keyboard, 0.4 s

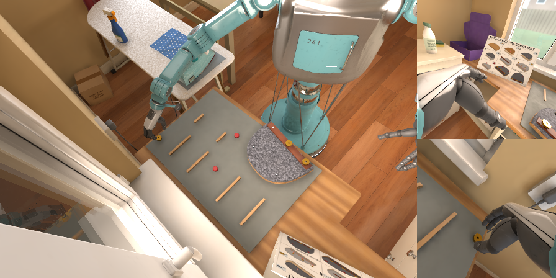R -341 967 563, 1 100 0, -72 1 -70, 42, tips 15 18 125, 23 75 125, 6 75 125. L 515 864 370, -79 59 -16, -21 0 98, 96, tips 15 13 123, 24 -105 124, 7 -106 125. Base. Camera 1043, -11 88 47, 99 12 0

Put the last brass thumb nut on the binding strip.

R> a14 f21 w1 x1 L> r2 s2 q1 j1
